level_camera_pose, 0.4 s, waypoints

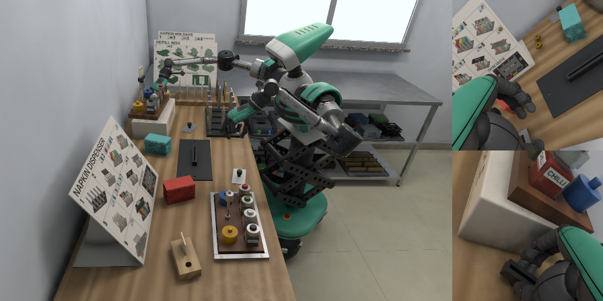R -323 715 1609, -5 100 -6, -36 -7 -93, 12, tips 16 33 124, 24 60 125, 8 59 126, -10 40 61, -21 40 55. L 72 552 994, 0 100 1, 100 0 9, 35, tips 15 -22 124, 24 -72 125, 6 -72 125, -10 -40 66, -22 -39 59. Base. Camera 751, 4 53 85, 100 -7 0
R419679652495600494464493407012t500500500i500500500m500500500r500500500l500500500 L518638499500600501600500509035t500500500i500500500m500500500r500500500l500500500 B500500500

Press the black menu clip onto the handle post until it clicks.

R420652651495600495452493413000t503530487i498487495m497483491r500501496l500500498 L518638499500600501600500509034
